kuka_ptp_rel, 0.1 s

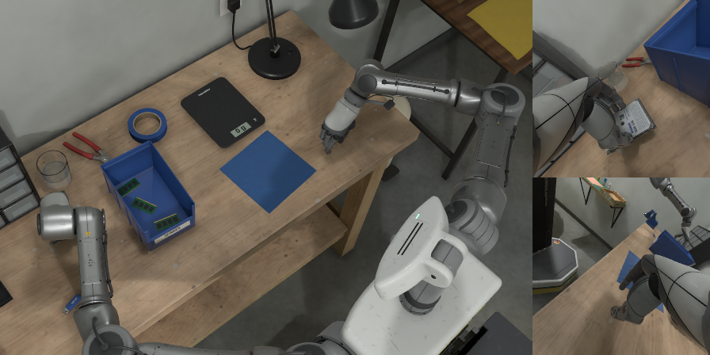R joints 41 78 -46 104 120 -67 -69, 538 -365 54, 0 4 -100, -5 100 4, 22, tips 14 24 134, 16 78 135, 7 47 80, -11 44 72. L joints 63 54 -62 73 71 -48 16, 824 337 76, 1 0 -100, -95 32 -1, 51, tips 13 -17 134, 25 -82 136, 6 -85 135, -11 -78 132. Torso joints 751. Base. Camera -20 543 1586, 34 -38 -86, -68 -73 5

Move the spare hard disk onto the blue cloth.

R: GRIP(21.9)
L: PTP_REL {A1 1.28, A2 0.79, A3 0.69, A4 0.94, A5 0.70, A6 -1.90, A7 0.21}
L: GRIP(36.2)
